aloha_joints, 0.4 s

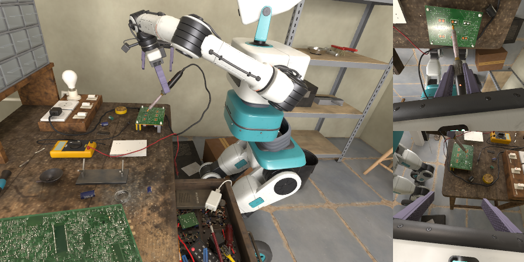R joints 78 70 -57 87 -59 97 -64, 454 -316 168, 2 61 -79, 100 -3 0, 126. L joints 114 0 -104 65 137 -94 75, 402 -53 159, -35 -7 -94, 21 -98 0, 24. Torso joints 212. Base. Camera 384 824 486, -12 -85 -51, -99 9 9
[1.994, 0.002, -1.812, 1.142, 2.400, -1.644, 1.300, 0.19, 1.367, 1.216, -0.993, 1.515, -1.036, 1.700, -1.119, 0.98, 0.212, 0.000, 0.000, 0.000]

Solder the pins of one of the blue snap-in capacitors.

[1.977, 0.006, -1.817, 1.157, 2.387, -1.625, 1.303, 0.10, 1.367, 1.216, -0.993, 1.514, -1.036, 1.700, -1.118, 0.98, 0.212, 0.000, 0.000, 0.000]
